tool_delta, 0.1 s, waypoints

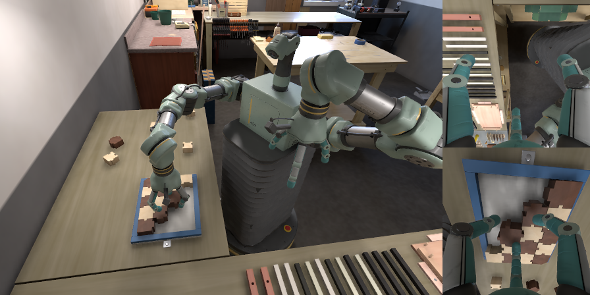R -155 633 469, 0 100 0, -95 0 30, 64, tips 0 -39 147, 35 20 146, -34 20 146. L 209 413 440, 0 100 0, -62 0 79, 142, tips 0 82 147, 71 -41 147, -71 -41 147. Base. Camera 703, 2 64 76, 100 -3 0

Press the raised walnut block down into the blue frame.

R499500509499502499499t500500500i500501500m500500500 L500500500500500500500 B500500500
